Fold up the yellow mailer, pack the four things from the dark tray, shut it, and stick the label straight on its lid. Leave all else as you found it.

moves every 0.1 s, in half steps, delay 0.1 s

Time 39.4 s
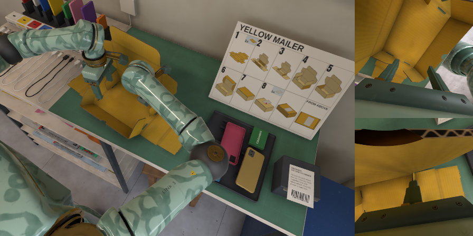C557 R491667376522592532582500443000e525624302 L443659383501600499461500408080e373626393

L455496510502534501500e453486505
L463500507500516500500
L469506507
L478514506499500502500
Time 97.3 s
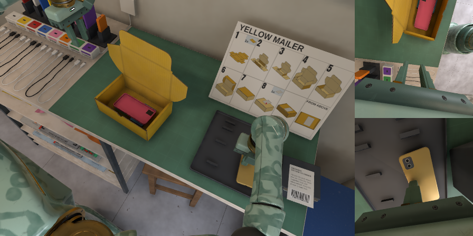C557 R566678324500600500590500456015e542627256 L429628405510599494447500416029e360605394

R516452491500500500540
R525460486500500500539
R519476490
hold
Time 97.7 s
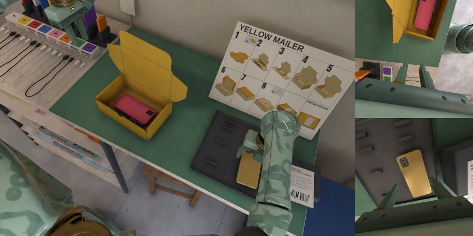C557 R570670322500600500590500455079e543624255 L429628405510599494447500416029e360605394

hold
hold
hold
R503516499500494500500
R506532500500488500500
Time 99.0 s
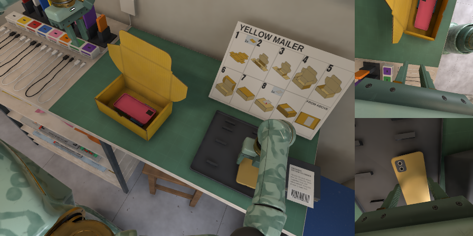C557 R571680322501600500594499465068e542628256 L429628405510599494447500416029e360605394

hold
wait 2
R496460500
R488426504500498500500
R469422513500484500500
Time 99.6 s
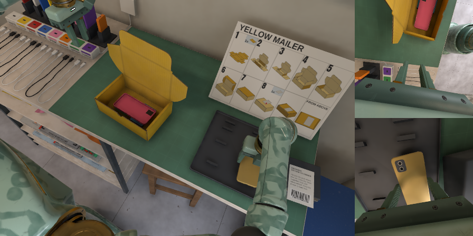C557 R570673323501600500594499466068e542625256 L429628405510599494446500416029e360605394

R448442522499466502500
R423462536499448502500
R400476546499438502500
R387482552499432502500e494510541
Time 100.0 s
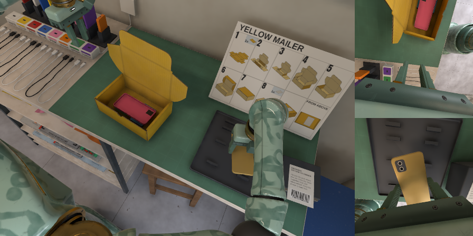C557 R555664330501600500600499499068e543623259 L429628405510599494446500416029e360605394

R382482552499430502500
R380482553499428502500
R382482554500430500500
R383484557500430500500
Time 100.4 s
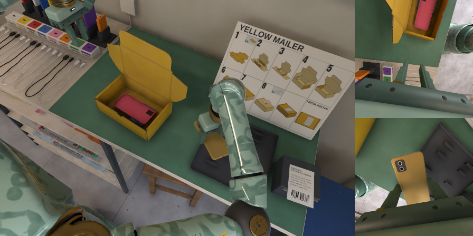C557 R530661341501600500587499549068e540624272 L429628405510599494446500416029e360605394

R382486558499432502500
R386488560499442502500e463508587
R388494561500456500500
R388496565502476501500
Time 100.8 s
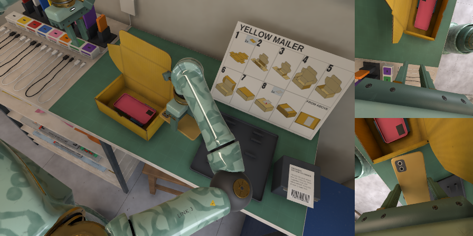C557 R506659354501600499559500581068e533625290 L429628405510599494447500416029e360605394

R388494565502492501500
R388494565e432494585
R391496562e425498580
R405506555
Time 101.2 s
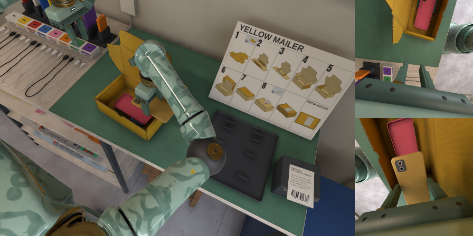C557 R482659368500600499555500583068e519623309 L429628405510599494447500416029e360604394

R422516544
R448536529
R469554518
R488562508
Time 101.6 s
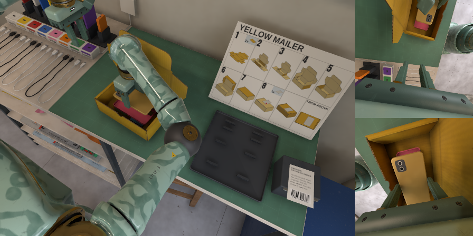C557 R470666375500600500555500583068e508628316 L429628405510599494446500416029e360605394

R497560503e490554494
R501542498
R501522498
R503510499
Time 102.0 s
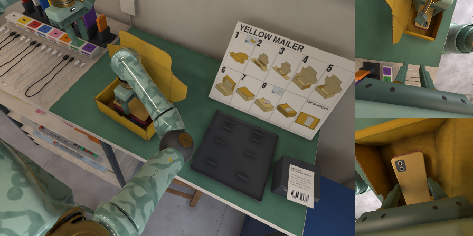C557 R469675376500600500556500583068e507636315 L429628405510599494447500416029e360605394

R501510498
R501506498
hold
hold
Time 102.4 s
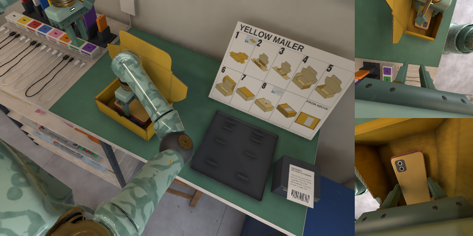C557 R469677376500600500556500583068e507637315 L429628405510599494447500416029e360605394

R498498499500500500514
R500496500500500500511
hold
R501496498
hold
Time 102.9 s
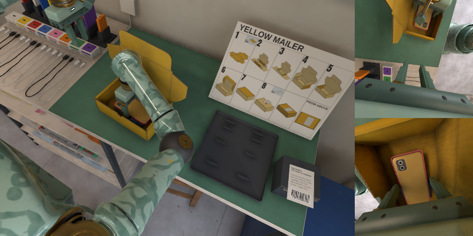C557 R470676376500600500556500583079e507636315 L429628405510599494447500416029e360605394

hold
hold
hold
R498450499
R500404500
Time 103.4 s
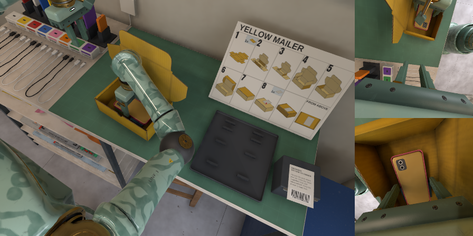C557 R469673376500600500556500583079e507634316 L429628405510599494447500416029e360605394

R506390496
R513402490500500500493
R534418479501500503500e531446482
R558430467502500505481e549462464
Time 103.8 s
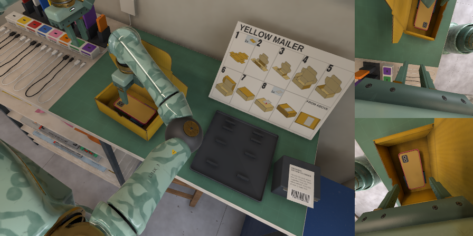C557 R473652374500600501556499583072e512618315 L429628405510599494446500416029e360605394

R575436457501500507500e561466449
R585438450501500507486
R587438449501498507500e564452431
R586440451502498505486
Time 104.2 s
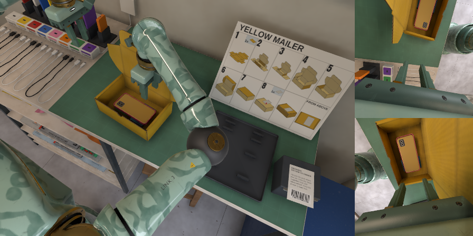C557 R490639364495600503555500583044e525610302 L429628405510599494447500416029e360605394

R580446456500500504500
R571454468500500506500e529462449 L506498502
R562464497501500507500 L539496520e544484498
R553476523502500505500 L576494537e584480495
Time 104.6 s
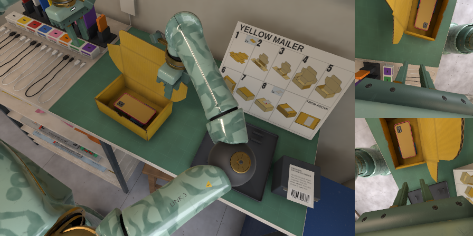C557 R505629358490599505555501583030e532602292 L432628407510599494446500416029e363603394

R543494548 L583500540500502500500
R533506556 L569510532499504502500
R517526548 L545528518500504500500
R505546530 L527546507500504500500
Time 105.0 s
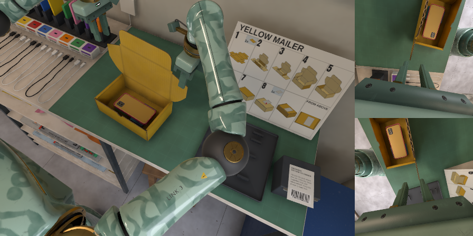C557 R513630369489599505555502584030e527604299 L447630413509599492444498417029e381603392

R499560514 L517556500
R495558507 L510554497
R495536502 L504534495
hold
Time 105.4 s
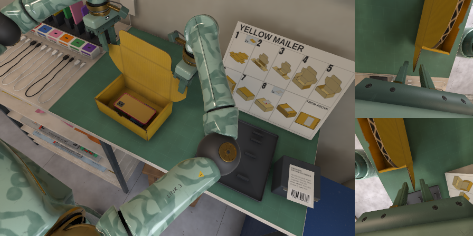C557 R512641371489599505555502584030e527611301 L450641413509599492444498417029e382611392

R497500497
R499500497
L498500499
hold
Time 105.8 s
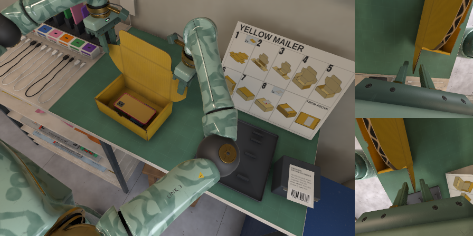C557 R512641371489599505555502584030e527612300 L450641413509599492444498417029e382611392

R498498499500500500470 L498498499500500500471
hold
hold
hold
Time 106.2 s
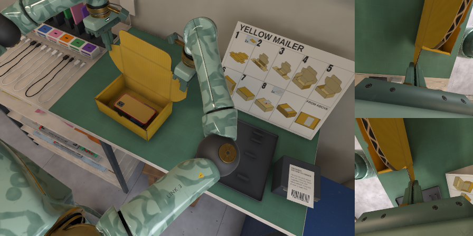C557 R512641371489599505555502583002e527612300 L450641413509599492444498417002e382611392

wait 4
L499498497
hold
hold
R495498491500518500500
R489498485500538500500
R486498486501544498500
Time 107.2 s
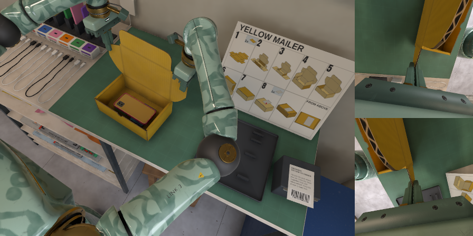C557 R511641370489599506562502578002e528611299 L450641413509599492444498417002e381611392

R487498488501540498500
R487498490500538500500
R487498490500538500500
R485498490501538498500
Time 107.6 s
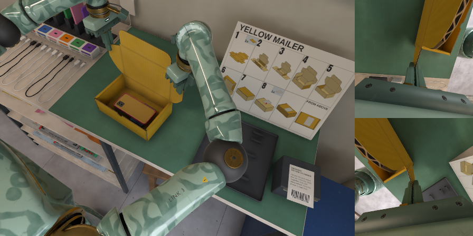C557 R509641368492599508582502556002e530608296 L449641413509599492444499417002e381611392

R484498491501538498500 L500498496500498500500
R485498494500538500500e501492496 L496498490500480500500
R484496496500538500500e501492498 L491498484500462500500
R483496495501538498500 L492498477500444500500
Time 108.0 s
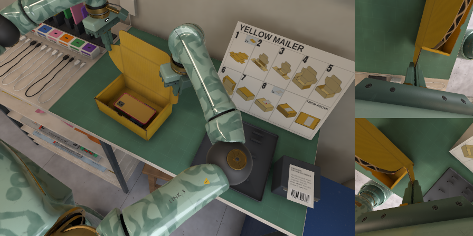C557 R506641366495599510595502531002e531606294 L449641412510599493452499412002e379610393

R483496495503538499500 L492498471500430500500
R482498497503538499500 L494498467499424502500
R482498497503538499500 L498498467499424502500
R483498500501538498500 L503498467500424500500
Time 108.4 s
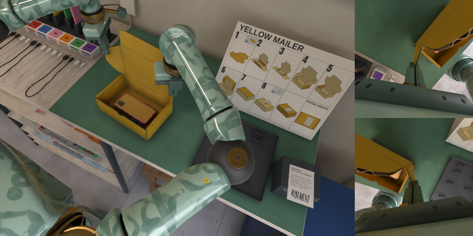C557 R502641365499599511600501503002e531603294 L448641406512599499501499400002e373606393

R482496501503536499500 L504498467502424501500
R482498501503536499500 L508498469503426499500
R482498501503538499500 L512498470503426499500e511474494
R478500500506548496500 L514502471504430495500
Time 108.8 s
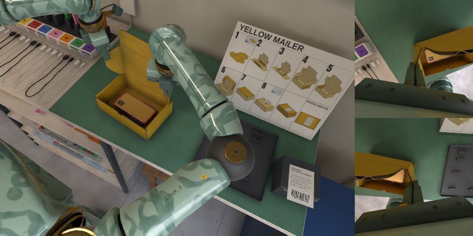C557 R499641366503599512597500475002e529599295 L449641400510599507553500415002e373599392

R472504500511558494500 L512504470510434491500
R469510492524554488500 L504510467520446482500
R468516483535542484500e504490489 L496518466529458475500
R474526474542522476500e510504487 L485528466538478470500
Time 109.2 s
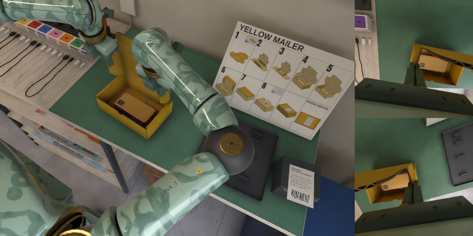C557 R493643365515596522581501441002e528594294 L451643393515596522585499447002e371596392

R478536470549508470500 L478536468546492467500
R480542468550502466500 L478544470549500468500
R481546471548502467500 L481546473549500470500
R485546477544500470500 L484546476544500470500
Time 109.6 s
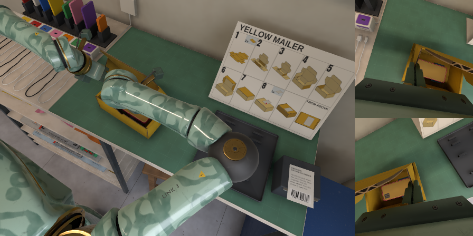C557 R488651359537577552578505437002e529597295 L447651387535577553587495451002e366601393

R489540485539500472500 L490540483539500472500
R491532490532500480500 L494530487530500480500
R490526494523500485500e498598516 L496522490521500485500e516554502
R496516494515500489500e514628493 L499514493515500489500e506548500
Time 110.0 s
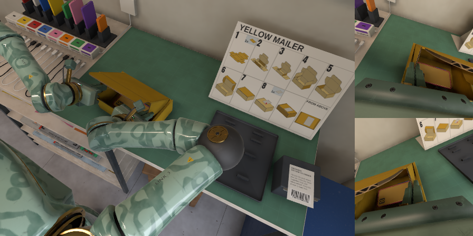C557 R486659356548553570579508439002e526609301 L445659384547553571586492449002e370612394

Re510584487 Le502526501
hold
R500500500
hold
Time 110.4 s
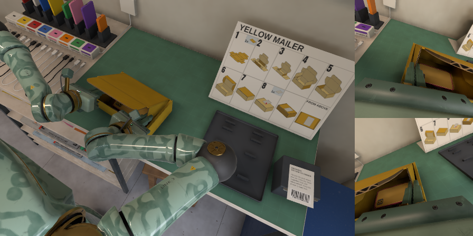C557 R486661355550549572579508440002e527619300 L445661383548548573586491449002e371616394

hold
R498498499500502500522 L499496497500500500522e496508500
R499498497497500501500 L497496497497502503500e489512500
R506500496474496511500 L493498501479504520500e473490502
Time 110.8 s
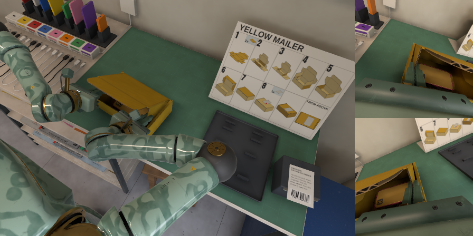C557 R485661355550549572579509439016e527619300 L445660383548549573586491449020e370617394

R513500494450492523500 L488502508459508538500
R512498492439490529500 L488500508450510545500
R508498490443490529500 L490498504451510541500
R505498493464494520500 L493496501468506526500
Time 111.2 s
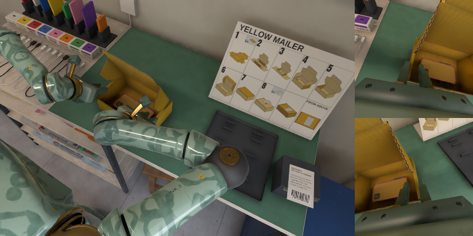C557 R488661354536577552582501442024e533611292 L443661385535577552584499445024e363608394

hold
hold
R500498500500500500500
hold
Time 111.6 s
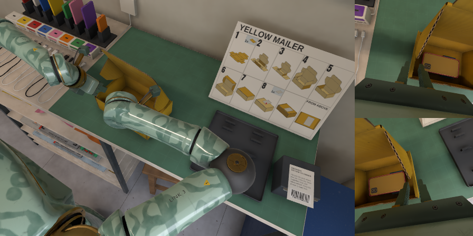C557 R488661354530585544583500444024e533610291 L442660385530585544583500444024e362607394

hold
R513468477500498500500 L485496511486502503500
R530436458497492497500 L471492523470504505492
R532422468488472491500 L468488530463504507500
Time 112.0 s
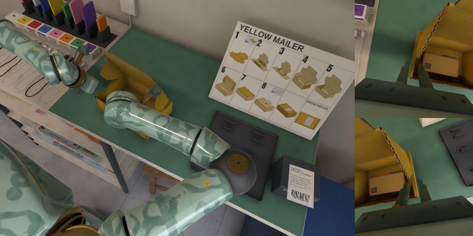C557 R490656351529585544584500445024e536606285 L441660386529588538582497443024e356608394

R531422493480450486500e518480455 L477492536463504507478
R535418520476440484500 L490496541463506507500
R536412538474440483506 L503500542464506505500
R535406548474440483500 L512500541465504506500
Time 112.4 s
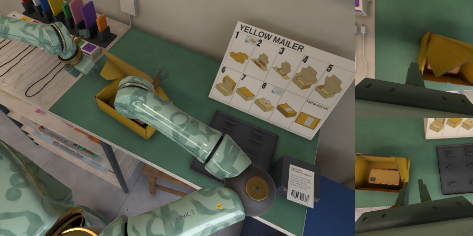C557 R497639351522588542597485479024e537601280 L437658394525596511580485442000e351609394

R530410553477438482514 L519504538467504506500
R525426562477438482500 L525504536473504504500
R516442567477438482514 L523504533480502503500
R498462570477438482500e453492576 L513502520
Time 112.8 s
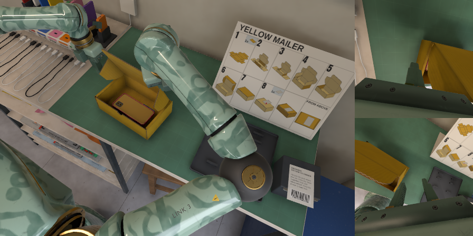C557 R503622363516593534593475527055e531596290 L442659402522597488579475444000e360611394

R479478569477440482504e444502581 L504500506497500501500
R452492567480440481500
R429500564481442482500
R414506558486458486500
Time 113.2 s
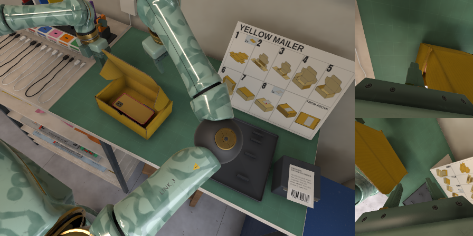C557 R497618378513596524568473569060e517595308 L443659404521597485579474445000e361611395

R409510550492478493500
R417516529
R434516510
R463510500503500499500
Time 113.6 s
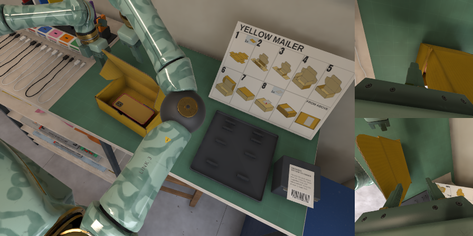C557 R479620387514597520555475580060e505594317 L443659404521597485579474445000e361611395

hold
R498502499
hold
R496502494
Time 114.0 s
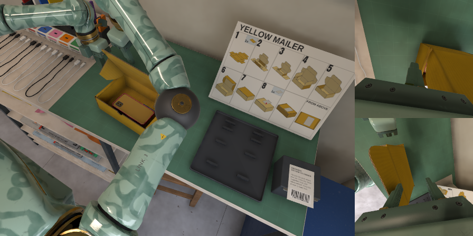C557 R477621387515597521555474580060e504594318 L443659404521597485579474445000e361611395

R480518470
R461536446e530516484
R458546438
R462554444 L501500498502500501500
